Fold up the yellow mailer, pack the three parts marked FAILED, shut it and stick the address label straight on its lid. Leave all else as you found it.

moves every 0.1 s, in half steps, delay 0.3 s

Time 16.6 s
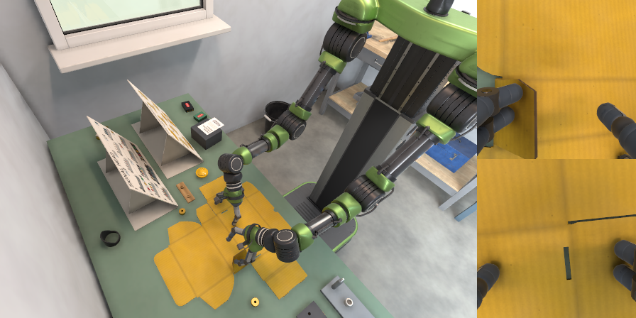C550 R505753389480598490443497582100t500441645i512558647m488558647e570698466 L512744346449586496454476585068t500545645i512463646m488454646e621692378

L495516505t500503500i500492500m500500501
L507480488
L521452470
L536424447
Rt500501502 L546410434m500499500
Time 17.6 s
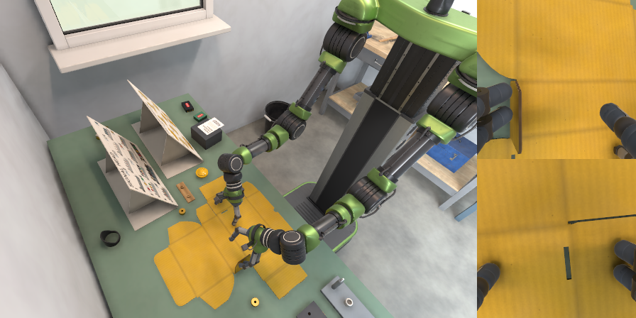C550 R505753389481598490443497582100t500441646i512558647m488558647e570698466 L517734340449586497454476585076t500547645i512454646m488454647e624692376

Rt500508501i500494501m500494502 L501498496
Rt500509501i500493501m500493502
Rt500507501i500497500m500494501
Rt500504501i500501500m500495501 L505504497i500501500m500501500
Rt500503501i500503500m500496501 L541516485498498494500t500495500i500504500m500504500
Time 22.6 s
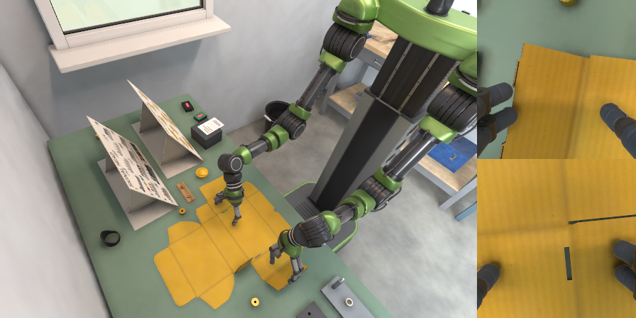C550 R505753389481598490443497582100t500441645i512557647m488559646e570698466 L558745327484593467439517577072t500547645i512454647m488461646e643704386

L505520497524510520500m500490501
L501510502m500488501
Lm500489500
Lm500494500
Lm500498500
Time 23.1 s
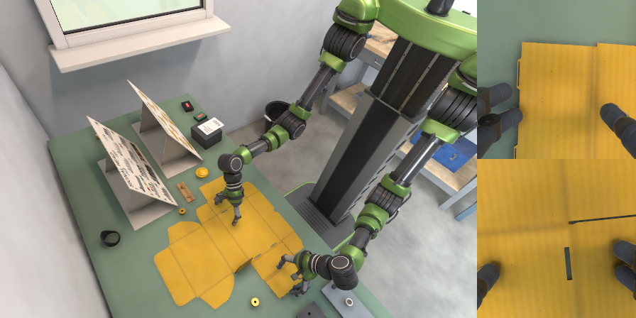C550 R505753389481598490443497582100t500441645i512557647m488559646e570698466 L561751323464593492447487584073t500547645i512454647m488460647e646703379

hold
L498502501502500499500t500498500i500502500m500503500
L495502505504502501500t500496500i500503500
L493502512509504504500t500498500i500502500
L487502520t500495500i500504500m500503500
L483500527t500501500i500501500m500501500
L477496531499498498500t500501500
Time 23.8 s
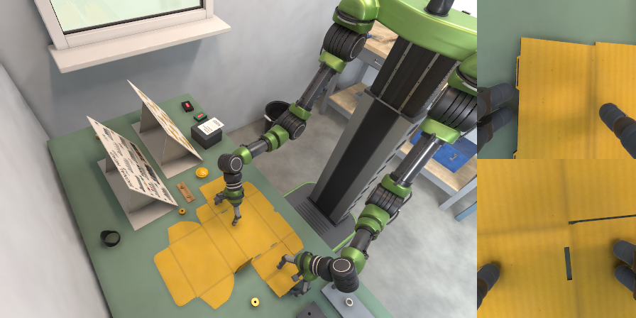C550 R505753389481598490443497582100t500441645i512557647m488559646e570698466 L561751324463593494448484584073t500546645i512455647m488455647e646703379

L473490532489494490500
L470486529469486475500
L470486527445476459500
L466488528428470449500i500502500
L462488529421466446500i500503500
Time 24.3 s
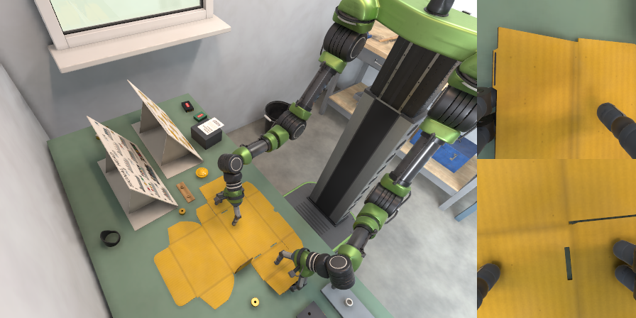C550 R505753389481598490443498582100t500441645i512557647m488559646e570698466 L558750328462593496448483584072t500545646i512455646m488456647e645704380

L459488534432470454500
L458488538448478466500m500503500
L459490546
L462494550488496495500m500504500
L465494555516506512500i500500501m500504500
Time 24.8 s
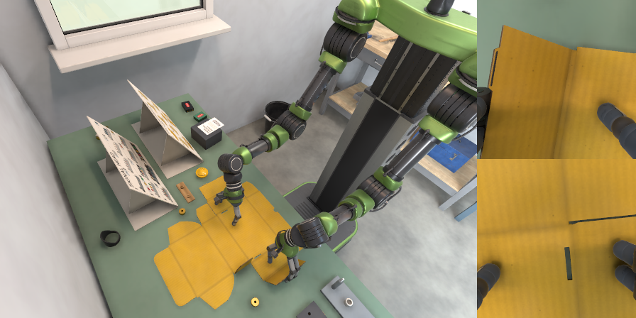C550 R505753389481598490443498582100t500441645i512557647m488559646e570698466 L553749332494589455437531571073t500545645i512456646m488454647e640704390

L469494554538516527500i500499500m500504500
L474496550553524537500m500504500
L481502544561526542500
L485506537561526544500m500505500
L489508530556524541500m500506500
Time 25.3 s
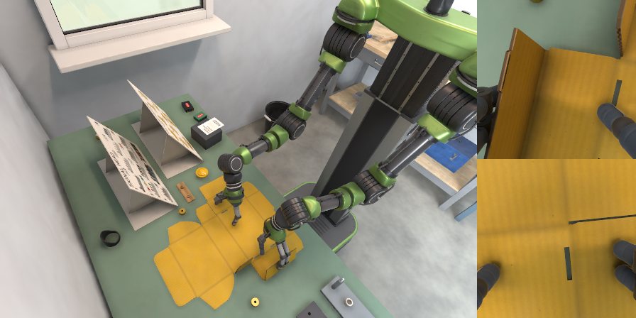C550 R505753389481598490443497582100t500441645i512557647m488559646e570698466 L547747341498587450436537567073t500545645i512456647m488454647e636704393

L493506520542518532500
L496502509t500496495i500504495m500502500
L501496498t500497500i500502500m500502500
L507486486t500493499i500505499m500506500
L515480471t500489499i500508500m500510500
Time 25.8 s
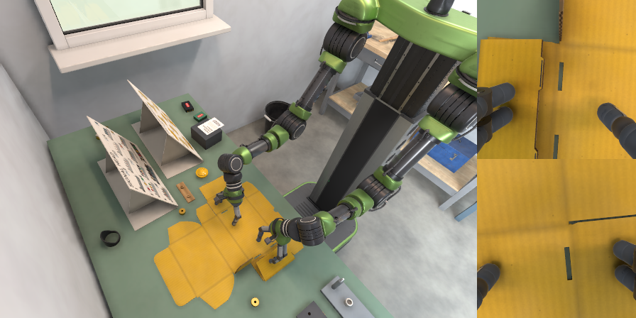C550 R505753389481598490443497582100t500441645i512557647m488559646e570698466 L543747349469594486445493583072t500545645i512456646m488455647e641705389

L522476459i500508498m500510499
L530480449t500491497i500507498m500509499
L532486442t500497498i500503499m500504500
L534500441t500501499i500500499m500501500
L533510444t500506500i500496499m500496500
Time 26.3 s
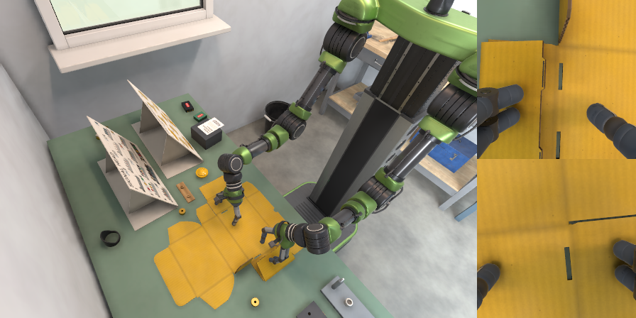C550 R505753389481598490443497582100t500441645i512557647m488559646e570698466 L545745346465593492447487584052t500533643i512465644m488462646e642705387

L530516457t500506500
L525516469499498498500t500503499m500497499
L520512482t500500499i500500499m500500499
R504528507i500501500 L516508491t500503496i500498496m500498496
R503510505502500501500t500500501 L514506496499498498500t500495489i500507489m500506486
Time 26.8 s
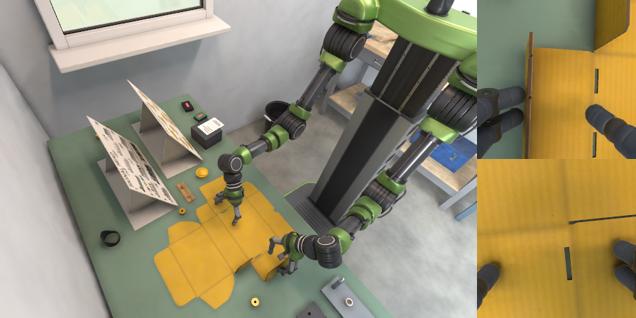C550 R505753389481598490443497582100t500441645i512557647m488559646e570698466 L552744335464593492447487584054t500535641i512465642m488463646e644704383

R501490502500500500500 L512504499t500493490i500508490m500507487
R501486502i500501500m500500501 Lt500491493i500509493m500508490
L506500500t500497499i500502499m500504499
R502486501 Lt500496498i500503498m500504498
L505498503t500497500i500503500m500504500
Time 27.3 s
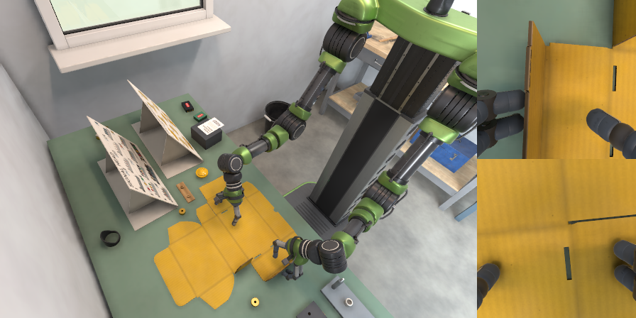C550 R505753389481598490443498582100t500441645i512557647m488558646e570698467 L554746333465593491446488583044t500531632i512470633m488469634e645705383

Lt500497499i500503499m500503499
Lt500494497i500505498m500505498
Lt500490495i500508497m500508497
Lt500492497i500506498m500506498
R500500500 Lt500504503i500498502m500498502
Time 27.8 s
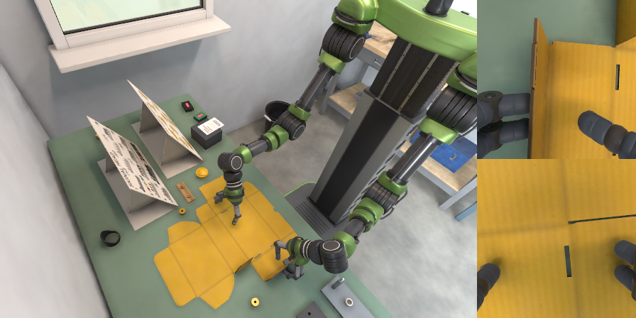C550 R505752389481598490443498582100t500441646i512558647m488559647e571698467 L555746333466593491445488583032t500525629i512475631m488475631e646705384

R500500500 L503498503m500496502
hold
L503500503
hold
hold
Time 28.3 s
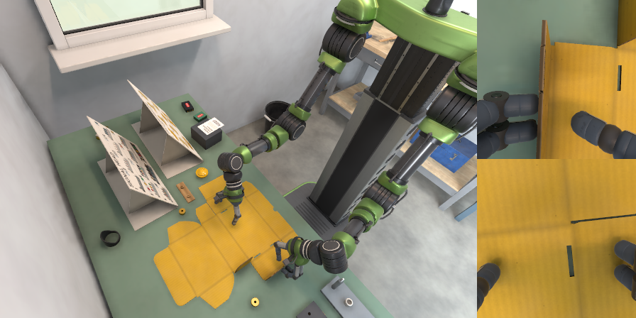C550 R505752389481598490443497582100t500441646i512558647m488559647e570698467 L555746333466593491445488583026t500522629i512478630m488478630e646705384

R501468502 L507500502498498501500t500499500i500501500m500501500
R509440504496502499500t500503500i500496500m500496500 L511500501t500496498i500503499m500503499
R543438505481516491500t500511500i500488500m500488500 L515500502498496501500t500495500i500505500m500505500
R585460508466532482500i500488500 L517500502i500505500
R625484510456544475500t500510500i500495500m500490500 L517500502t500496501i500505500m500504501
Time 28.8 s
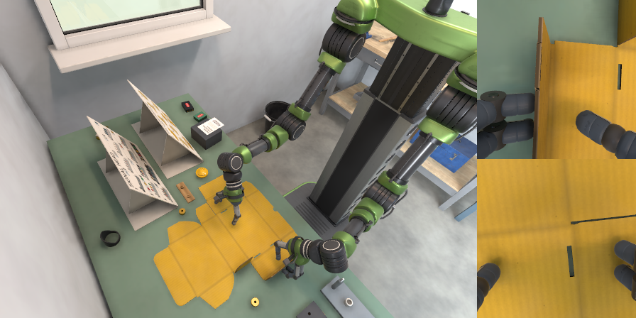C550 R505750389481598490443497582100t500441646i512558647m488559647e570698467 L556746334466593491445488583029t500523629i512477631m488477630e646705384

R650496512452548474500t500503500i500497500m500497500 L515502502498498501500t500495500i500505500m500505500
R664500510452548474500t500502500i500497500m500498500 L515502502t500495500i500505500m500505500
R670502510453546473500t500503500m500497500 L515504500498498501500t500495500i500505500m500505500
R672502510453544473500t500510499i500492500m500492500 L515502500t500495500i500505500m500505500
R670502510451546472500t500502500i500498500m500498500 L515502500500498500500t500495500i500505500m500505500
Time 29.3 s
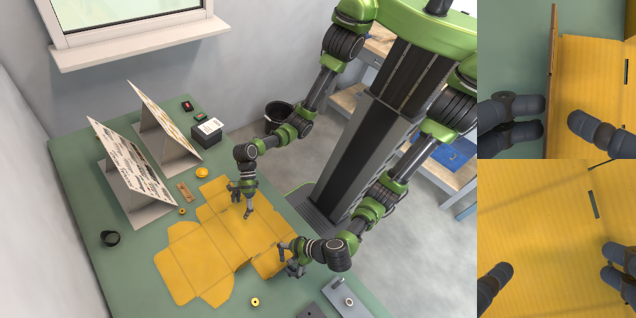C550 R525744390488594469466525591076t500453646i512546647m488546647e589708482 L559747334466593489444489582013t500515629i512485631m488485631e648706386

R664502510449548470500t500498500m500501500 L515502500499498498500t500495500i500505500m500505500
R648504512447550471500t500496500i500502500 L515502500t500495500i500505500m500505500
R606512511459538478500i500502500 L513502501t500501500i500501500m500505500
R561522511476524486500 L507502502498498501500t500498498i500502498m500501499
R524522506 Lt500494495i500505496m500503497
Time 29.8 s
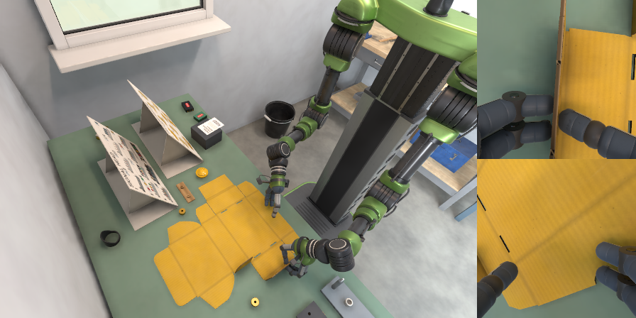C550 R554744390491584447497553585069t500456646i512542647m488543647e609712501 L561747333466593489443489581001t500509630i512491631m488491631e650707387

Lt500490493i500507495m500504496
L500498500500500500500i500507496m500505497
Lt500492495
hold
L502498501
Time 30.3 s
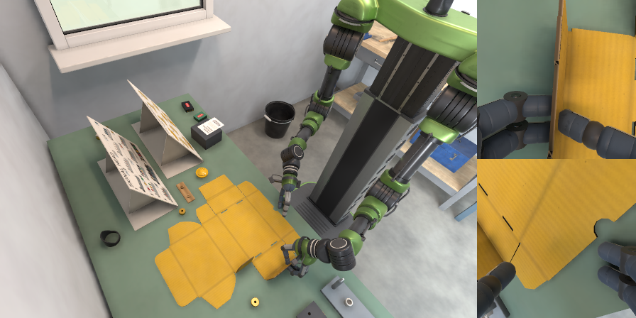C550 R564747391489577437512564576072t500455646i512544647m488544647e616710514 L562748333466593488442490581000t500508628i512492630m488493630e651707388

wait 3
L502498501
hold
hold
R502498506 L504478501497500497500
R503496510498498501500 L504454499493500496500
L507426494490500492500
R502496508 L510406489487500489500
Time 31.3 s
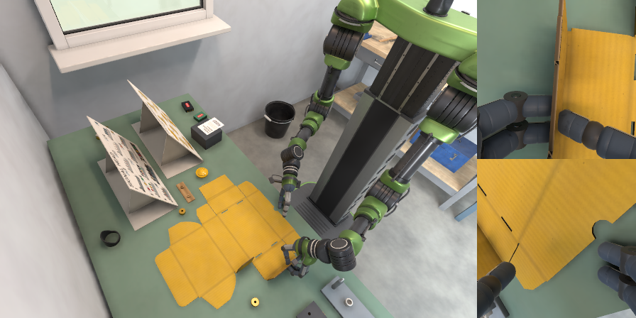C550 R564747391489577437512564576072t500455646i512544647m488544647e616710514 L562748333466593488442490581000t500508628i512492630m488493630e651707388

R501496504500498500500 L513398486485500490500
L515400486485500490500
L514426484490500492500
R499498498 L515456486
R487500491 L511480489497500497500
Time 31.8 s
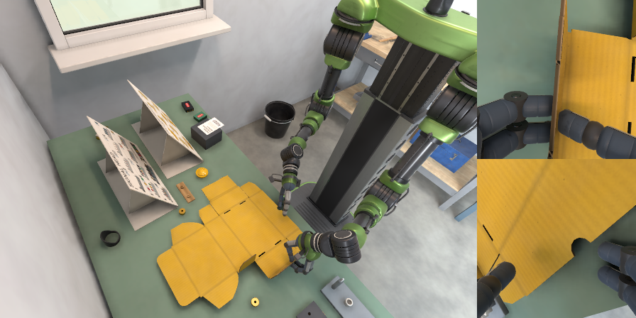C550 R564747392490576436512565575072t500455646i512544647m488544647e617710515 L564734331471594481442499581000t500508628i512492630m488493630e648706386

R472500481
R462500473
R459500470
R467498478
L502502501
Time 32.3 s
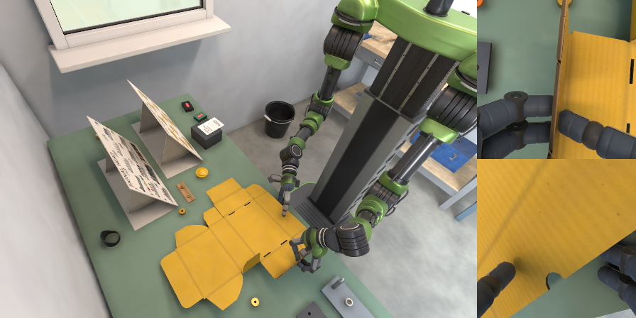C550 R562747390490576436511564576072t500455646i512544647m488544647e615711511 L566726329474594478442503581000t500508628i512492630m488493630e647705384

L505524497503500503500
L508548492508500506500
L511572489511500510500
L511584487513500511500
Ri500499500 L510582491511500510500
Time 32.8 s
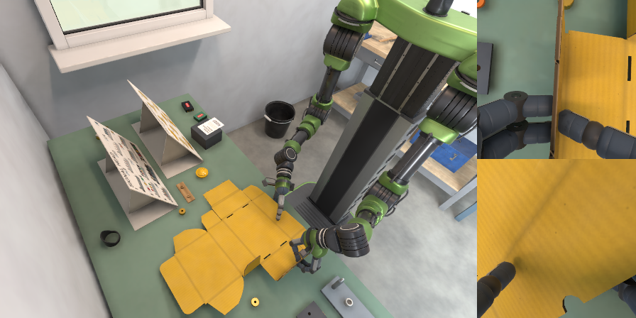C550 R557747387491577436511564576072t500455646i512544647m488544647e613711507 L566727329474594478442503581000t500508628i512492630m488493629e647705384

L507572494510500508500
L506548498506500507500
hold
Lt500493497i500508496
hold
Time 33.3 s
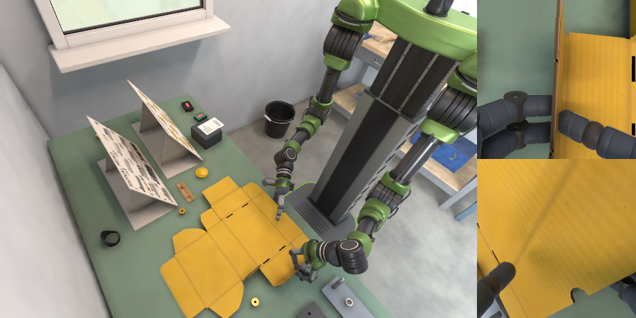C550 R557747387490576436511564576072t500455646i512544647m488544647e613711507 L567741326469594485442494581000t500508628i512492630m488493629e650706385

hold
hold
Lt500495499i500506498m500502501
Lt500510512i500491510m500488512
L501498502t500538520i500466519m500461520
Ri500498500 Lt500558516i500450517m500446516
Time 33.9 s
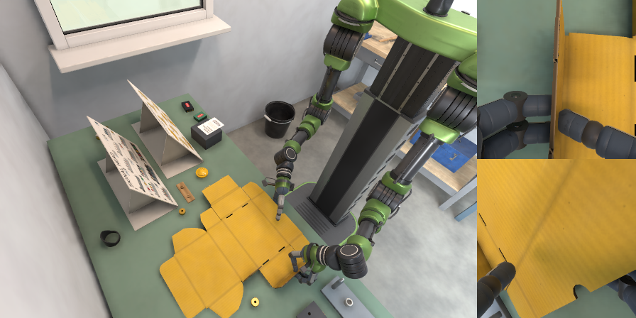C550 R557747387490576436511564576072t500455646i512544647m488544647e613711507 L568745326467593486442491581000t500508629i512492631m488493629e651707385

Lt500554505i500450506m500452506
Lt500532497i500468498m500471498
Lt500515496i500481495m500484496
Lm500491497
hold
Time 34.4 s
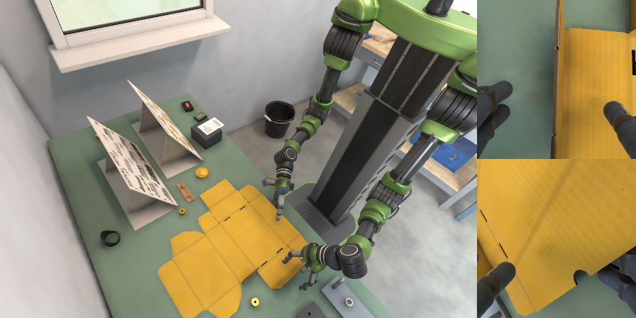C550 R557747387490576436511564576071t500455646i512544647m488544647e613711507 L567745326467593486442491581110t500566649i512439650m488438650e651707385

L501482502t500492499i500507499m500507499
L501456502t500488500i500512500m500512500
Ri500500499 L497424505i500512500m500511500
L491402513t500494500i500504500m500504500
L475400523501500496500t500496500i500504500m500504500
